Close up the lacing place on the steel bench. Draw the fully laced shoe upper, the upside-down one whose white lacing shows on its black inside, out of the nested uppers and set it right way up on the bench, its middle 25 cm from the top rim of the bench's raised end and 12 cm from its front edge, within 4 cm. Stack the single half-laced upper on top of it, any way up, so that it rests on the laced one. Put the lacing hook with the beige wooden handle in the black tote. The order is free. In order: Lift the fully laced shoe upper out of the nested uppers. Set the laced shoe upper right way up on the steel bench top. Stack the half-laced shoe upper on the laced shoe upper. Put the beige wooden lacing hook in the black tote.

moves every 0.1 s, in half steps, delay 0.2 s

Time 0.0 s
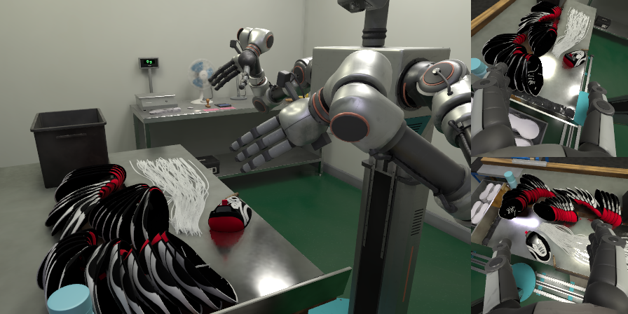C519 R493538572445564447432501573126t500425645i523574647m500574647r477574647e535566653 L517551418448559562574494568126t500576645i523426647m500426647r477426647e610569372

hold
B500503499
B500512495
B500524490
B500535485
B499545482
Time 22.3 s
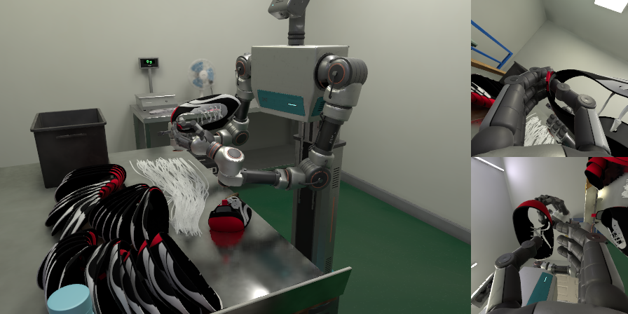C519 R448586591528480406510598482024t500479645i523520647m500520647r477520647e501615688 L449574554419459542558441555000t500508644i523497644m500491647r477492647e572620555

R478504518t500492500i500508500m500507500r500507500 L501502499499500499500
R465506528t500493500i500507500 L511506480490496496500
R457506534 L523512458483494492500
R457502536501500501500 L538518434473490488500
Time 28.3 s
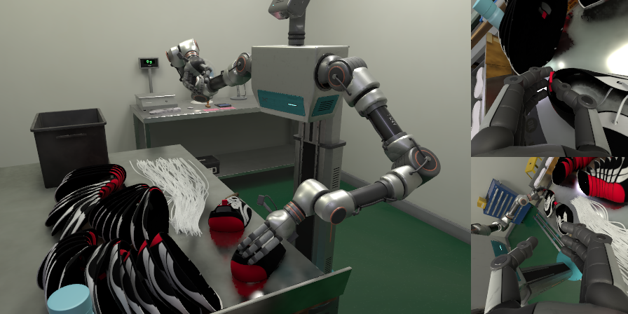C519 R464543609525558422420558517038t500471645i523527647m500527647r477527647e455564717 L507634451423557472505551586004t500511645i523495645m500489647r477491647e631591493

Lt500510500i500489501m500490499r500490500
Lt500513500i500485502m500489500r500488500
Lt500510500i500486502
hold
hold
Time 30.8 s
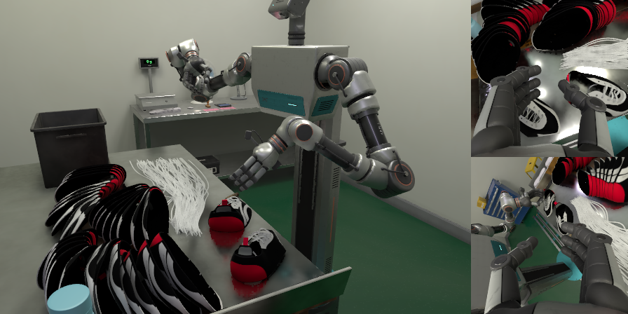C519 R464543609525558422420558517038t500471645i523527647m500527647r477527647e455564717 L500603507426566487496516599029t500524645i523478647m500477647r477478647e614607504

L490538507
L494526500
L499512499
hold
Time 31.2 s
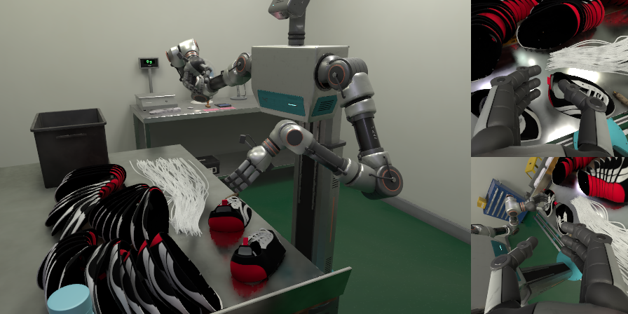C519 R465543609525558422420558517038t500471645i523527647m500527647r477527647e455564717 L497611513426566489496512599029t500524645i523478647m500477647r477478647e615609508

hold
L500502500
L494520500
L487540499500498500500e503510520
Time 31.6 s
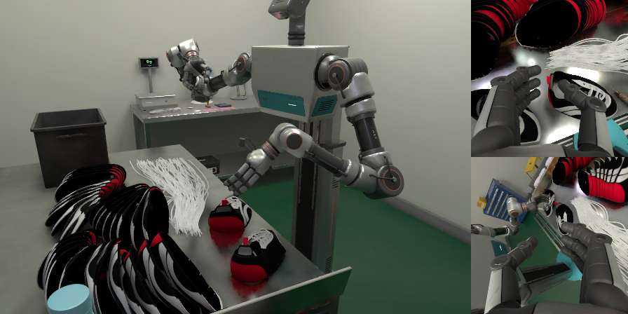C519 R464543609525558422420558517038t500471645i523527647m500527647r477527647e455564717 L497612513426566489496512599029t500524645i523478647m500477647r477478647e615609508

L483554498e503512525
L483558498e503508523
L484552496
L486546498
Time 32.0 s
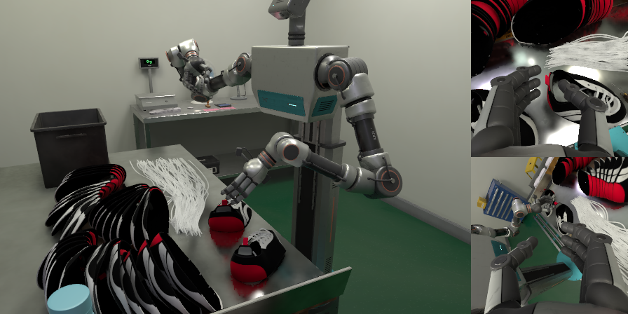C519 R464543609525558422420558517038t500471645i523527647m500527647r477527647e455564717 L494622512426566488495512599029t500524645i523478647m500477647r477478647e616611513

L490538499
L492528500
L494514500
hold
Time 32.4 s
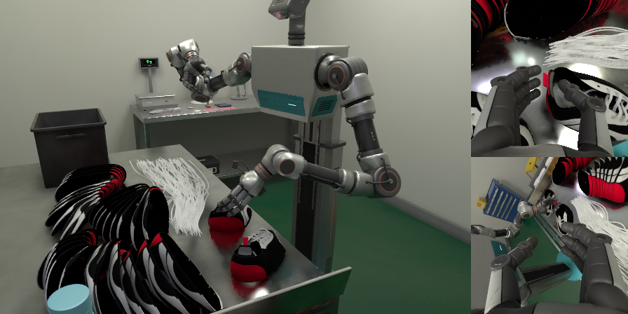C519 R464543609525558422420558517038t500471645i523527647m500527647r477527647e455564717 L491631512426566488495512599029t500524645i523478647m500477647r477478647e616612515

hold
Lt500498500i500503500m500503500r500503500
Lt500496500i500505500m500505500r500506500
hold
Lt500496500i500505500m500505500r500506500
Lt500496500i500505500m500505500r500506500
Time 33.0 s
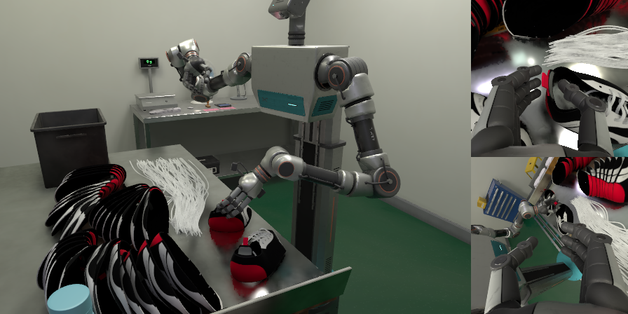C519 R464543609525558422420558517038t500471645i523527647m500527647r477527647e455564717 L491631512426566488495512599024t500522645i523481647m500480647r477481647e615612515

Lt500496500i500505500m500505500r500506500
Lt500496500i500505500m500505500r500506500
Lt500496500i500505500m500505500r500506500
Lt500496500i500505500m500505500r500506500
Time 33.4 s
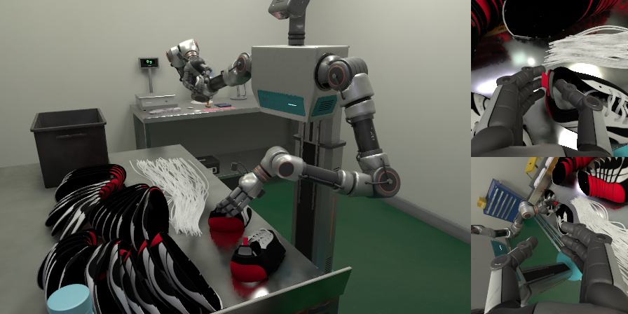C519 R464543609525558422420558517038t500471645i523527647m500527647r477527647e455564717 L491631512426566488495512599014t500518645i523486647m500486647r477488647e615612515

Lt500496501i500505500m500505500r500506500
Lt500496501i500505500m500505500
Lt500496500i500505500m500505500
Lm500504500
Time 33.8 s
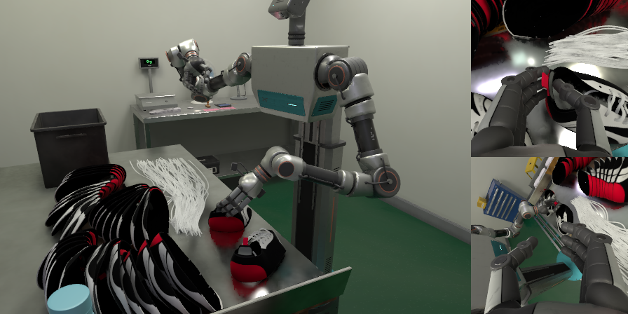C519 R464543609525558422420558517038t500471645i523527647m500527647r477527647e455564717 L491631512426566488495512599005t500514645i523491647m500491647r477494647e615612515

Lt500490495i500504497m500505497r500506497
R500502497 L500500500t500480490i500509495m500509495r500511494
R505518486506502503500 L500492500t500473484i500513493m500513493r500515492
R511536474514502508500 L500480500t500475485i500512494r500514493
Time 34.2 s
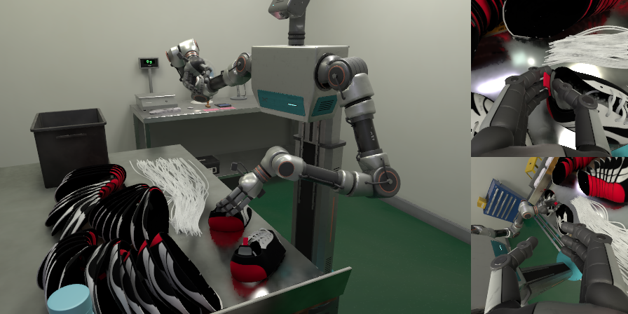C519 R464543609525558422420558517038t500471645i523527647m500527647r477527647e455564717 L491631512426566488495512599001t500512645i523494646m500494647r477496647e615612515

R517552464521502509500e464434494 L500464500m500514494
R520564456526502511500e445468453 L500452500t500476486m500514493
R521576449529502513500e432518400 L499428499i500511495
R525586439534504516500e426544358 L497400497e455496474
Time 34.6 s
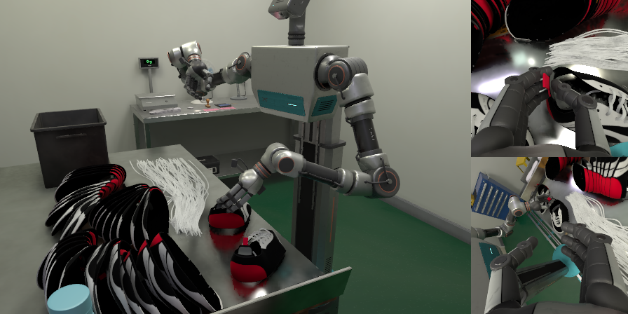C519 R467553603521568430417551524038t500471645i523527647m500527647r477527647e447555713 L491625512426566488495512599000t500510644i523496645m500494646r477497646e613612513

R525592433536504517500e434546335 L500394489501502499500e449490460
R528592433537504519500 L504404473501506499500e456480447
R529592434537504519500 L507426449500512500500
R529592434536504517500e483518349 L509448423500520500500
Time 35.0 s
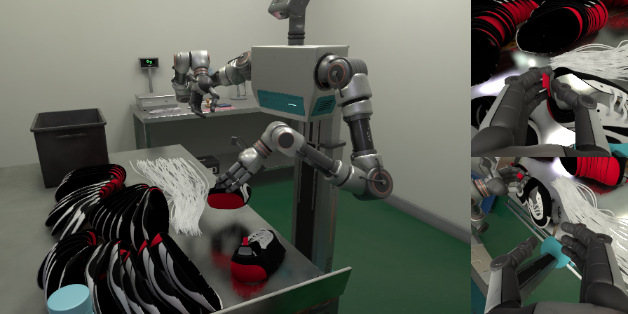C519 R472572589511585448413533537038t500471645i523527647m500527647r477527647e433565680 L491605510426567489496512599000t500510644i523496645m500494646r477497646e604609504

R531590441534504516500e485488367 L512470398500526500500
R531588450531506513500e490478386 L512484379501530501500e537450444
R533588462528510508500e500484407 L514492372501532501500e527456454
R535590475524512504500e514506425 L514496372501532501500e509460459
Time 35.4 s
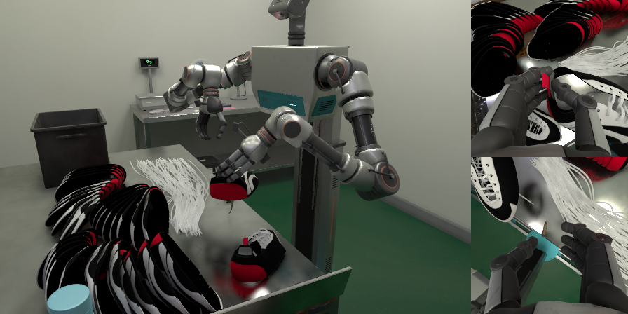C519 R478593576498596473412511546038t500471645i523527647m500527647r477527647e430565650 L493595492426567501512512598000t500510644i523496645m500494646r477497646e608598490

R536590488518516498500e524534448 L514498375501530501500e492464462
R541588498515518495500 L512500377499530501500e475466462
R540582505511518494500 L510512402499524501500e471474472
R537574508508518494500 L507526438500516500500e478488488
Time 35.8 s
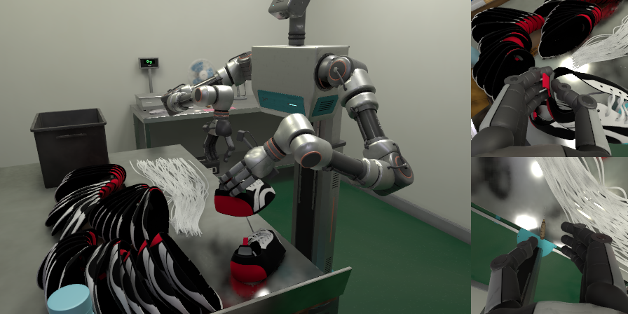C519 R486613572495599490417501556038t500471645i523527647m500527647r477527647e435570637 L496594464428566520536511593000t500510644i523495645m500494646r477497646e606590481

R531562508508516494500 L503532470
R524546506506512494500 L500532492
R516526504503508497500 L500522500
R506510503 L501510501499500499500
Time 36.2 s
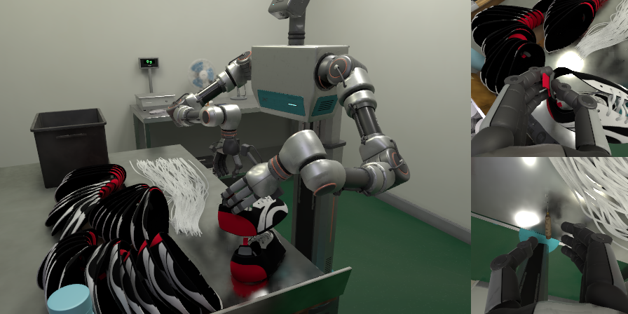C519 R493628573498600498425500566038t500471645i523527647m500527647r477527647e440579636 L497599452430566527545511589000t500510644i523495645m500494646r477497646e603589480

L501502501
hold
hold
hold
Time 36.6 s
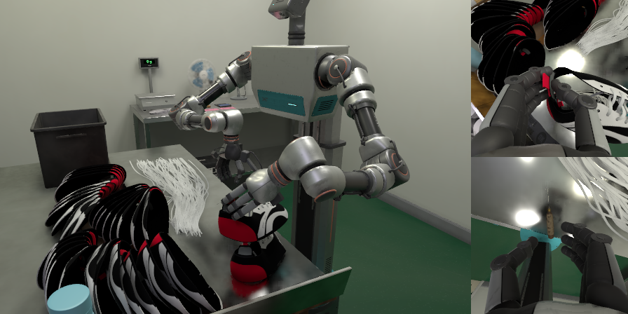C519 R495630573499600499427500568038t500471645i523527647m500527647r477527647e441580636 L497601452430567527545512588000t500510644i523495645m500494646r477497646e604589480

hold
hold
hold
hold
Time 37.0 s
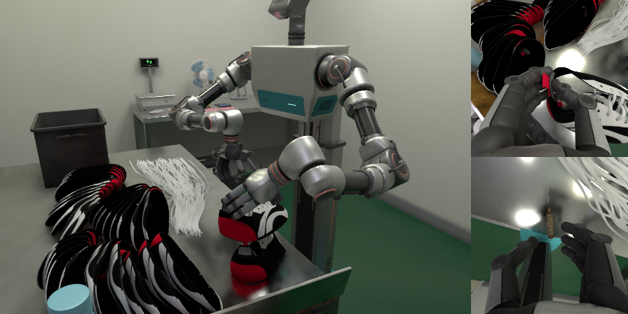C519 R495630573499600499427500568038t500471645i523527647m500527647r477527647e441580636 L497601452430567527545512588000t500510644i523495645m500494646r477497646e604589480

hold
Lm500515492
hold
hold
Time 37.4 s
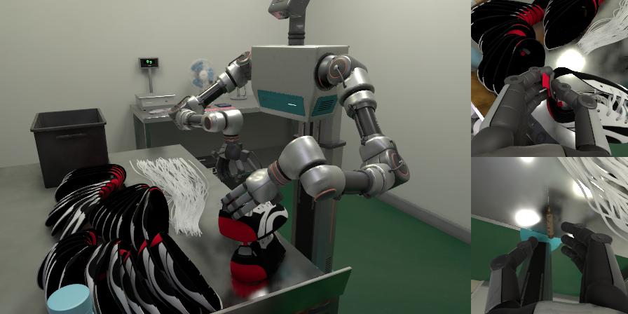C519 R495630573499600499427500568038t500471645i523527647m500527647r477527647e441580636 L497601452430567527545512588000t500510644i523495645m500494646r477497646e604589480

hold
hold
Li500510496
hold
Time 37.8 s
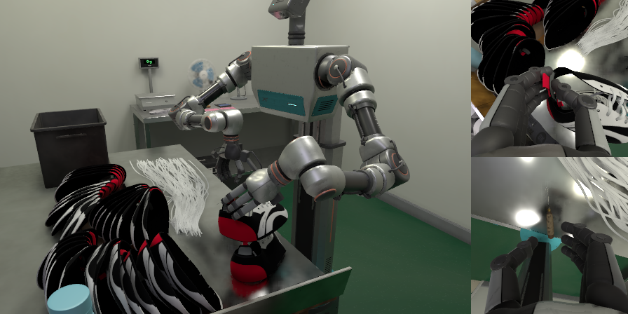C519 R495630573499600499427500568038t500471645i523527647m500527647r477527647e441580636 L497601452430567527545512588000t500510644i523496645m500494646r477497646e604589480

hold
hold
hold
R500508500 L500508500
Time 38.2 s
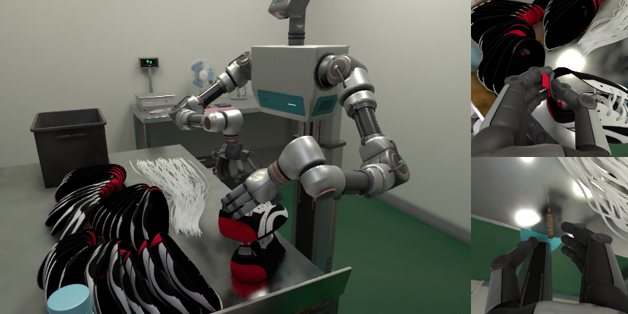C519 R495630573499600499427500568038t500471645i523527647m500527647r477527647e441580636 L497601452430567527545512588000t500510644i523495646m500494646r477497646e604589480

R500518500 L501518499
R500528500 L501528499500502500500
R500536500500502500500 L501534496
R499538501 L501540496500502500500
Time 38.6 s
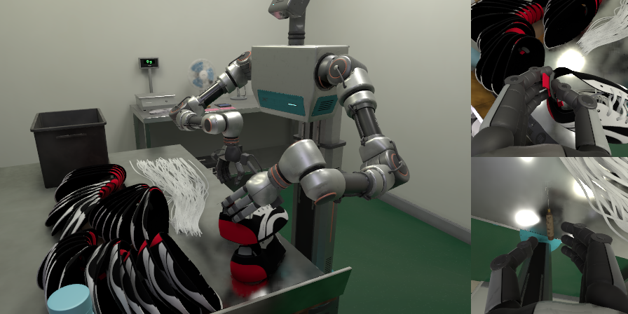C519 R495634573499600499427500568038t500471645i523527647m500527647r477527647e442581637 L498605452431567527546512588000t500510644i523495646m500494646r477497646e604590481

R501536501499502499500 L503542497500502500500
R501532501 L501538499500502500500
R500528500 L500532500500502500500
R500524500 L497528500
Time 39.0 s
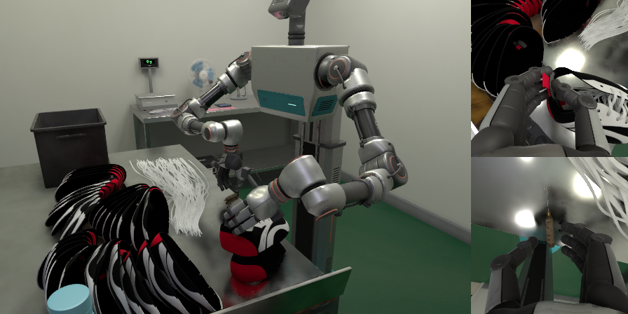C519 R495642574499600499428500569038t500471645i523527647m500527647r477527647e443584639 L498614451431566528547512587000t500510644i523495646m500494646r477497646e604592483

R500522500 L497524500e492512509
R500520500 L497520500
R500516500 L497516503
R501512501 L497512503
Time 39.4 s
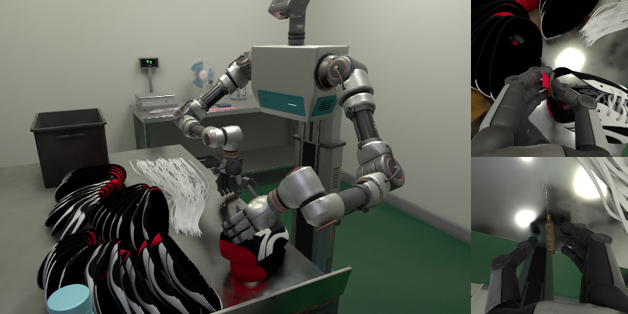C519 R495647574499600499428500569038t500471645i523527647m500527647r477527647e444586640 L497619451431566529548512587000t500510644i523495646m500494646r477497646e602595485

R501508501 L499510501
R500504500 L500506500
hold
hold
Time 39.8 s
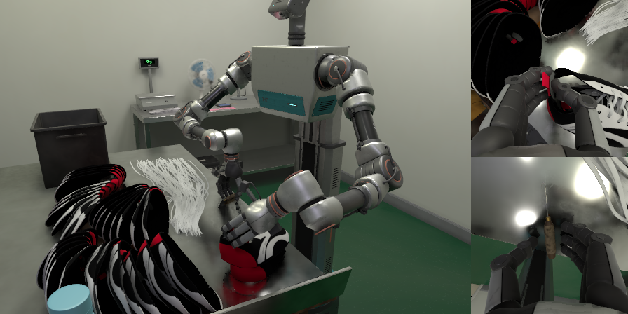C519 R495649574499600499428500569038t500471645i523527647m500527647r477527647e445587641 L497621452431567529548512587000t500510644i523495646m500494646r477497646e602595485

hold
R499504499
R499506499
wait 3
Rt500505500i500495500m500495500r500495500 Lt500488494i500505497m500508496r500507497
Lt500499500i500501500m500501500r500501500
Rt500505500i500495500 Lt500501500i500499500m500499500r500499500
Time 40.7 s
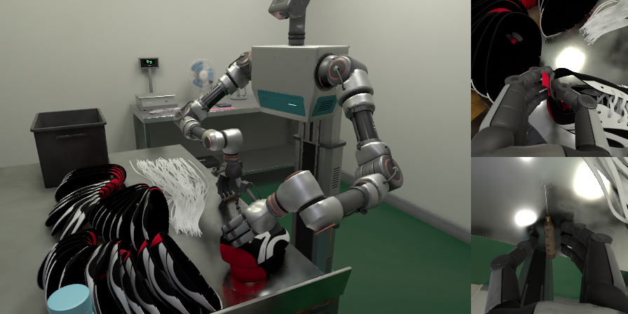C519 R495649574499600499428500569037t500472645i523527647m500527647r477527646e445587640 L497621452431567528548512587000t500510644i523495646m500494646r477497646e602595485

R500506500t500505500i500495500m500495500r500496500 Lt500501500i500498500m500498500r500498500
Rt500505500i500495500m500495500r500496500 Lt500502500i500498500m500498500r500498500
Rt500505500i500495500m500495500r500496500 Lt500502500i500497500m500498500r500497500
Rt500505500i500495500m500495500r500496500 Lt500510500i500488500m500491500r500488500
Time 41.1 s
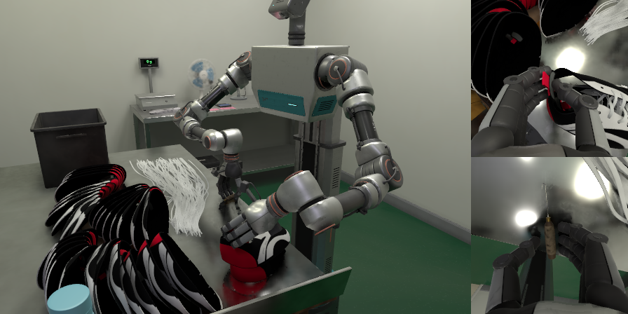C519 R495649574499600499428500569027t500477645i523521647m500521647r477522646e445587640 L497621452431567529548512587003t500512645i523493646m500491647r477495646e602595485

Rt500505500i500495500m500495500r500496500 L499502499t500510500i500486500m500491500r500486500
Rt500506500i500495500m500495500r500496500 Lt500507500i500490500
Ri500495500m500495500r500496500 Lt500502500i500496500r500495500
Rt500506500i500495500m500495500r500496501 Lm500498500
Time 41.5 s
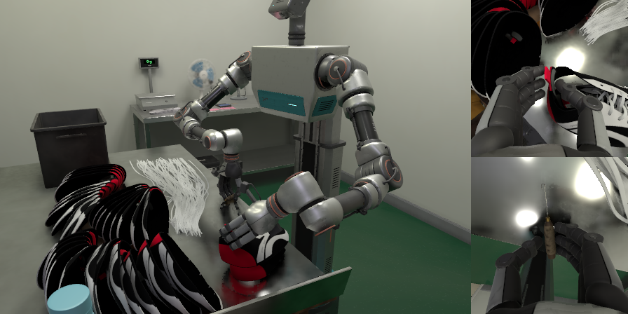C519 R495649573500600498428501569018t500480645i523515647m500516646r477518646e445587641 L497622452431566529547512587019t500521645i523481646m500483647r477483646e602595485

Rt500506500i500495500m500495500r500496501 Li500501500
Rt500501500i500494500m500501500r500496501
Ri500499500m500501500r500494500
Rt500508497i500497498m500496498r500497498
